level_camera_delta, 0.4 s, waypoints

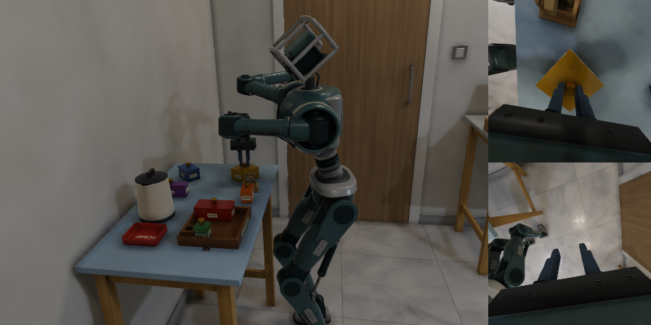R 243 555 2148, 0 100 0, 28 0 96, 37. L -39 669 1712, 0 100 0, -98 0 21, 21. Base. Camera 745, -2 36 93, 100 6 0

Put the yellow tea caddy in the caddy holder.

R500500500 L500489500500500500479 B500500500
